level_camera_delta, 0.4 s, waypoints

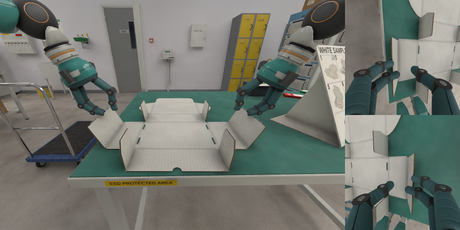R 226 151 356, -36 91 19, 93 35 7, 29, tips 0 -27 145, 12 26 147, -12 12 142. L -205 152 357, 36 92 13, 93 -36 -5, 28, tips 0 26 146, 12 -26 147, -12 -12 142. Base. Head 0 26. Camera 241, 0 44 90, 100 0 0

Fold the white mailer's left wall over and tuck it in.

R513455498500500499506t500500501i500500500m500512504 L488454500500499500506t500500500i500500500m500487505 B500500500
